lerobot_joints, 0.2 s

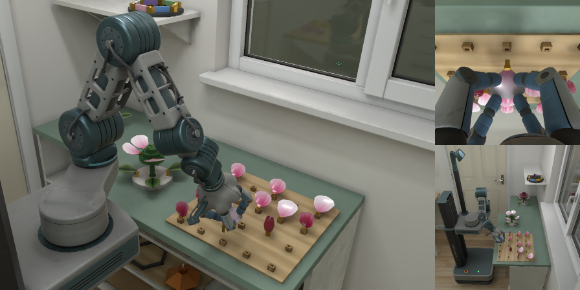R joints -34 120 22 133 -33 19 -119, 390 -182 99, 51 0 -86, 61 71 36, 34, tips 0 -26 157, 26 0 158, 0 27 158, -27 0 158. Torso joints 578. Base. Camera -369 -664 771, 73 51 -47, 59 -81 4
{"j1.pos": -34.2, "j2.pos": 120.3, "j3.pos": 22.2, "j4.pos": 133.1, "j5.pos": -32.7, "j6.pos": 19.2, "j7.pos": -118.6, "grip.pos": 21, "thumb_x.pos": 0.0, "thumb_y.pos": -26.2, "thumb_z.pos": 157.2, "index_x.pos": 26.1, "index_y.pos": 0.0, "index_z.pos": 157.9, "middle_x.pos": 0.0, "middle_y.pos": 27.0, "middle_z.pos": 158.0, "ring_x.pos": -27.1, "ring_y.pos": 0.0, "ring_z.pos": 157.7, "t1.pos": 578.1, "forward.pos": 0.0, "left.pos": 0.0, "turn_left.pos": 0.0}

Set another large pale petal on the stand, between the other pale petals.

{"j1.pos": -34.3, "j2.pos": 120.3, "j3.pos": 16.6, "j4.pos": 133.0, "j5.pos": -34.2, "j6.pos": 24.7, "j7.pos": -116.2, "grip.pos": 12, "thumb_x.pos": 0.0, "thumb_y.pos": -2.3, "thumb_z.pos": 144.4, "index_x.pos": -9.8, "index_y.pos": 0.0, "index_z.pos": 136.0, "middle_x.pos": 0.0, "middle_y.pos": -8.9, "middle_z.pos": 136.1, "ring_x.pos": 8.8, "ring_y.pos": 0.0, "ring_z.pos": 135.9, "t1.pos": 578.1, "forward.pos": 0.1, "left.pos": 0.0, "turn_left.pos": 0.0}
